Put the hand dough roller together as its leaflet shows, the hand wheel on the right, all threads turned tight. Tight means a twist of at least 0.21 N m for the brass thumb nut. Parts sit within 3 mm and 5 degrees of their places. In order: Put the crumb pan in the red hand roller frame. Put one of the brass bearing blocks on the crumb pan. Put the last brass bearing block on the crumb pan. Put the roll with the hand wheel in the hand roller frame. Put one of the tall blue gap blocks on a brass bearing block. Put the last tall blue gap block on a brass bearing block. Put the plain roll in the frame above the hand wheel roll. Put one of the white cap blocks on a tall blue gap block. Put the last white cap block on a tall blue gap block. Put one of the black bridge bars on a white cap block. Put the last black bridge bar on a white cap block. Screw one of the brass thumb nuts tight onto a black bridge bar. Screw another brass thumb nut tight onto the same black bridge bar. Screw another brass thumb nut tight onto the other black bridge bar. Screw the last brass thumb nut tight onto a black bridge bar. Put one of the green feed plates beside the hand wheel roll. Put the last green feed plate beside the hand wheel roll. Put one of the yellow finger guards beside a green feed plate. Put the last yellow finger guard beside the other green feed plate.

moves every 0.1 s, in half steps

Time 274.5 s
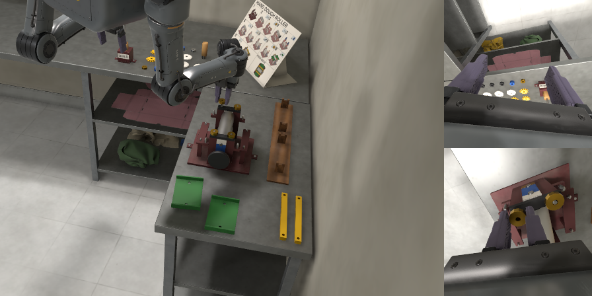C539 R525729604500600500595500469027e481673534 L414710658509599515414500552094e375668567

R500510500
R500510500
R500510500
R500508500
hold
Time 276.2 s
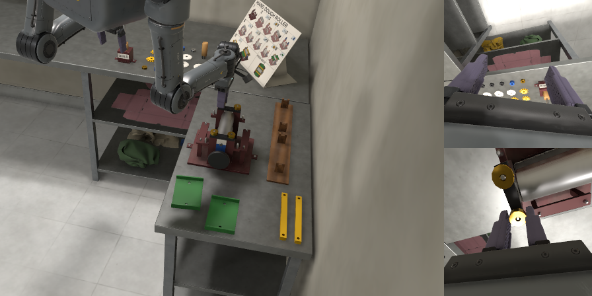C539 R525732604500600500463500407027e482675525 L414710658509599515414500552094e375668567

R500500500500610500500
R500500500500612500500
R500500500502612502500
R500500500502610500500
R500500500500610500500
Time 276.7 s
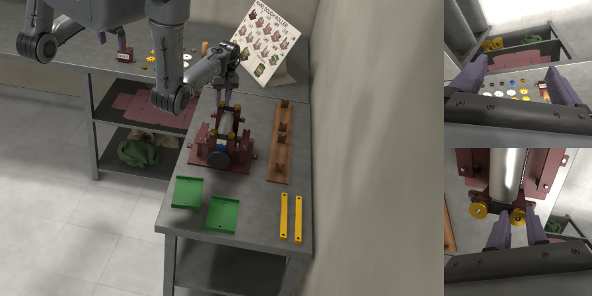C539 R525732604500600501403500477027e482675523 L414710658509599515414500552094e375668567

R500500500500612502500
R500500500500610502500
R500500500500610502500
R500500500500612502500
R500500500500612500500
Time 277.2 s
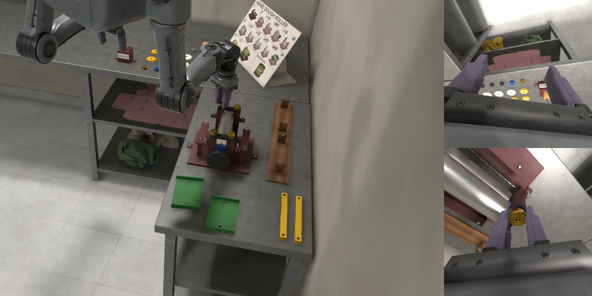C539 R525732604500600500441500581027e485675525 L414710658509599515414500552094e375668567

R500500500500612500500e514496523
R500500500502612502500
R500500500502610500500
R500500500500610500500
R500500500500610500500e507496516
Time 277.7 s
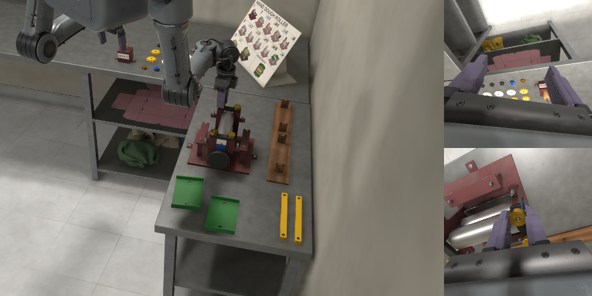C539 R525732604500600500542500591027e489673531 L414710658509599515414500552094e375668567

R500500500500612500500e501500504
R500500500500612500500e500500502
R500500500500612500500e500500500
R500500500500610500500e498500500
R500500500500610500500e498502500
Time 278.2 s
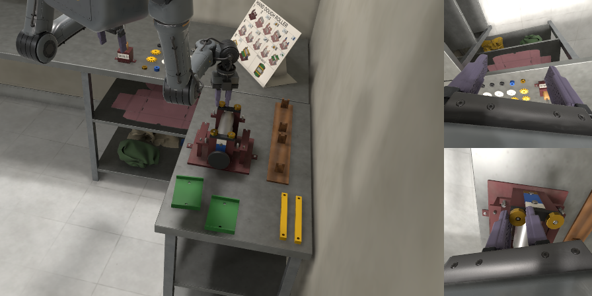C539 R525732604500600500599500517027e489673532 L414710658509599515414500552094e375668567

R500500500500604500510e500500502
R500500500500566500509
hold
R500500500500504500500
R500500500500492500500
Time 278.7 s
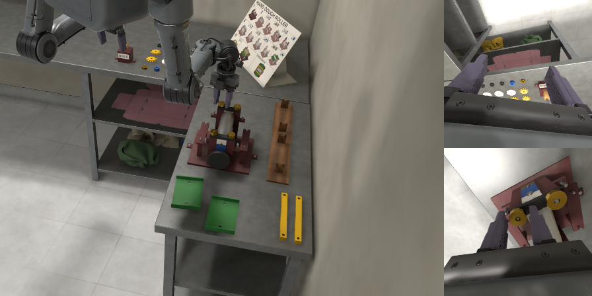C539 R525732604500600500591500458037e489673533 L414710658509599515414500552094e375668567

R500500500500450500500
R500500498500406500500
R500500498500388500500
R500500500502384500500
R500500500502384500500
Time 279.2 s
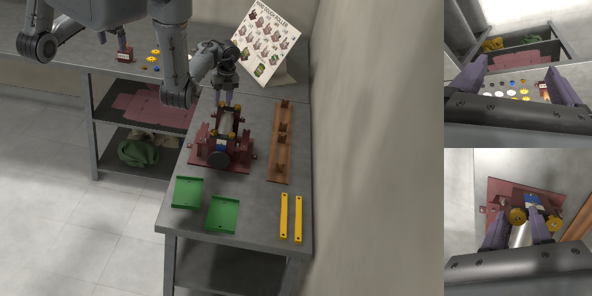C539 R525732604500600500593500537036e486674528 L414710658509599514414500552094e375668567

R500500500500384500500
R500500500500384500500
R500500500502384500500
R500500500500386500500
R500500500500384500500
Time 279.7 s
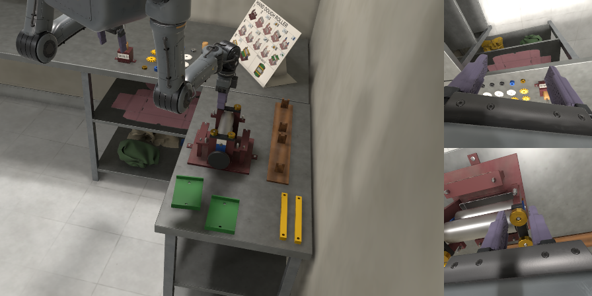C539 R525732604500600500508500600036e483674524 L414710658509599514414500552094e375668567

R502500500500384500500
R500500500500386500500
R500500502500386500500
R500500502500384500500
R500500500500384500500
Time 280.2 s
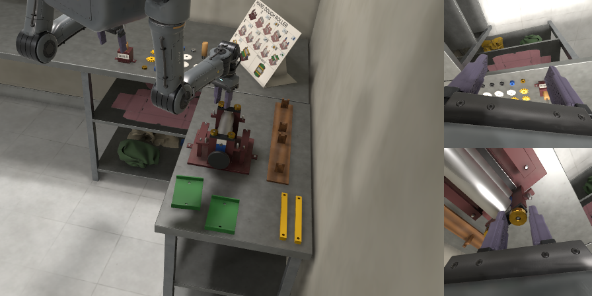C539 R525732604500600500414500551036e482675524 L414710658509599515414500552094e375668567

R498500500500384500500
R500500500500384500500
R500500500500384500500
R500500500500384500500
R500500502500384500500
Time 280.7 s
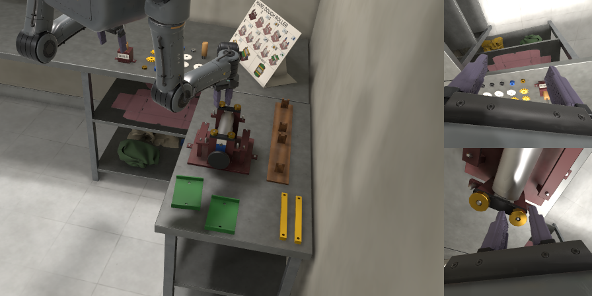C539 R525732604500600500416501445036e482674527 L414710658509599515414500552094e375668567

R500500500500384500500
R500500500500384500500
R500500500500386500500
R500498500500384500500
R500500500500384500500e504498519
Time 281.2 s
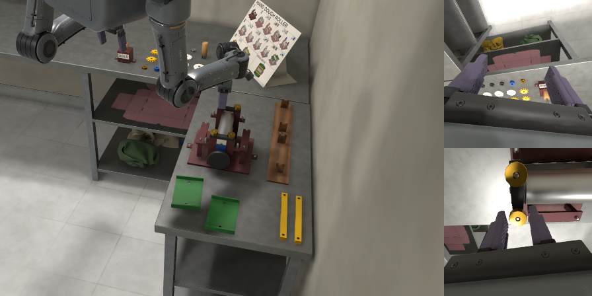C539 R525732604500600501512501401036e485673533 L414710658509599515414500552094e375668567

R500500500498384500500e499500506
R498500500498384500500e498500500
R498500500500384500500e500500500
R500500500500384500500e500500500
R502500500500392500484
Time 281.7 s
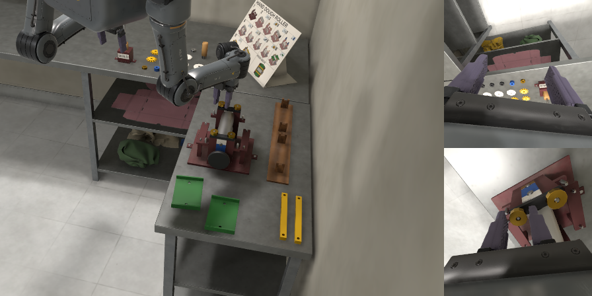C539 R525732604500600500594500467036e485673534 L414710658509599515414500552094e375668567

R500500500500434500500e502500502
R502500500500476500500
hold
hold
hold
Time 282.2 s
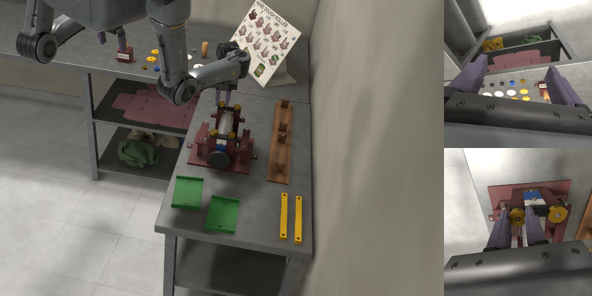C539 R525732604500600500600500496025e486673534 L414710658509599515414500552094e375668567

hold
hold
R500498500500548500500
R500500500500596500500
R500500500500610500500
R500498500500610500500
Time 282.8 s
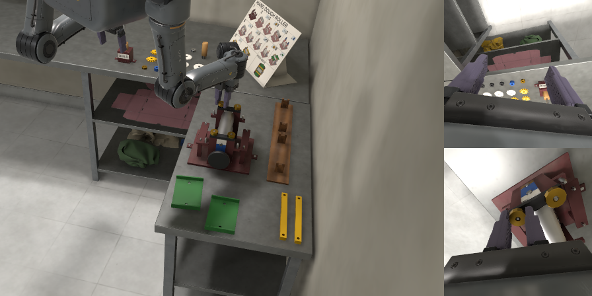C539 R525732604500600500582500443025e484674531 L414710658509599515414500552094e375668567

R500498500500612500500
R500500500500612500500
R500500500500610500500
R500500500500610500500
R500498500500610500500
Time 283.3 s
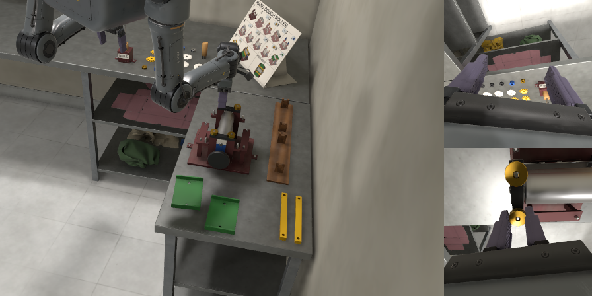C539 R525732604500600500501500400025e482675526 L414710658509599515414500552094e375668567

R500498500500610500500
R500498500500610500500
R500498500500612500500
R500500500500612500500
R500500500500610500500
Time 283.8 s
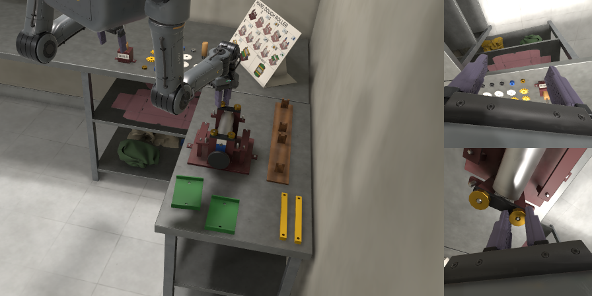C539 R525732604500600500408500461025e482675524 L414710658509599515414500552094e375668567

R500498500500610500500
R500498500500612500500
R500498500500612500500
R500498500500610500500
R500500500502610500500
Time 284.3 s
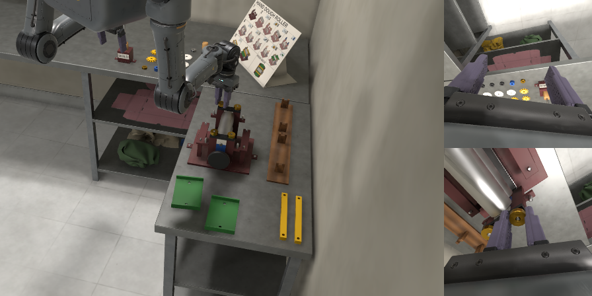C539 R525732604500600500421500561025e484675524 L414710658509599515414500552094e375668567

R500500500502610500500
R500498500500610500500
R500498500500610500500e514496523
R500498500502610500500
R500498500502610500500
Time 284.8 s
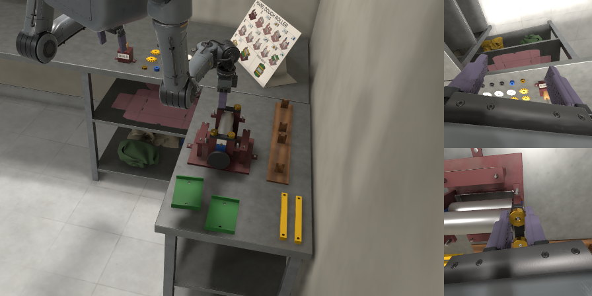C539 R525732604500600500504500600025e487674529 L414710658509599515414500552094e375668567

R500498500500612500500
R500498500502612500500e505498513
R500498500502610500500e500500502
R500498500500610500500e500502500
R500498500500610500500e498500498
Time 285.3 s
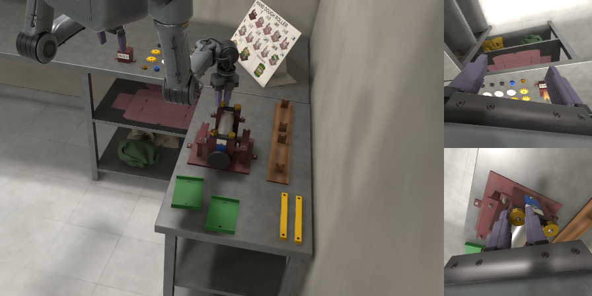C539 R525732604500600500589500545025e488673532 L414710658509599514414500552094e375668567

R500498500500604500511e498502498
R500498500500564500500
R500498500500522500500
hold
R500500500500492500500
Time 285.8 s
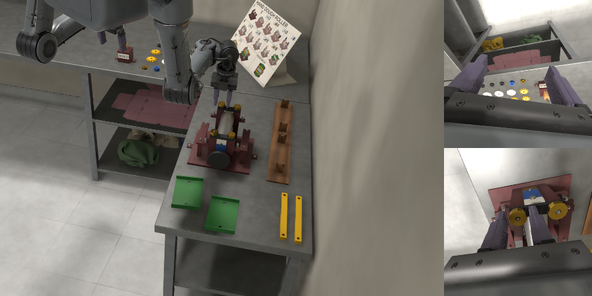C539 R525732604500600500599500486036e489673532 L414710658509599515414500552094e375668567

R500502500500452500500
R500502500500410500500
R500500498500390500500
R502498498500388500500
R500500500500388500500
